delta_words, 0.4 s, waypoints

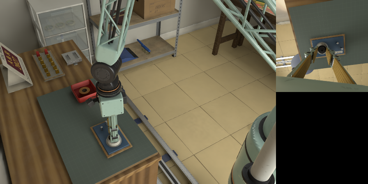R -103 835 683, 0 100 0, -24 0 97, 39. Camera 921, 0 67 75, 100 0 0

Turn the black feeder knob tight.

R away 1 ccw 37
